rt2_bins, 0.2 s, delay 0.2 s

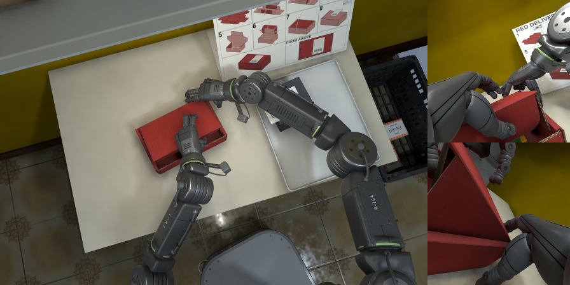R 690 -100 48, 16 21 -96, 58 77 27, 81, tips 13 -10 103, 20 91 104, 6 89 106, -8 33 56, -18 33 50. L 605 -43 118, 37 -42 -83, -91 -1 -41, 54, tips 12 -6 105, 20 -73 105, 5 -72 105, -8 -34 54, -18 -32 50. Base. Camera 376 30 1052, 18 -10 -98, -46 -89 0

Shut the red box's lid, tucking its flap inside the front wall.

0 128 128 128 128 128 128 0 128 128 128 128 128 128 128 128 128 128 128 128 128 128 128 125 128 124 128 130 128 130 129 129 127 128 128 128 128 128 128 128 128 129 128 128 128 128 128 128
